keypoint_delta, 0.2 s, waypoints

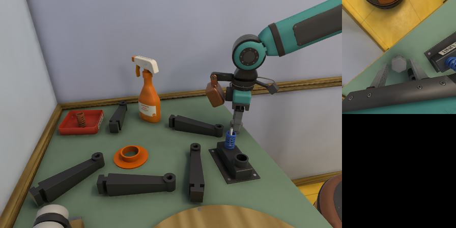R 208 385 607, 0 100 0, -24 0 -97, 58. Camera 424, 0 50 86, 100 1 0

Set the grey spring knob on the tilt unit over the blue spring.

R500520500
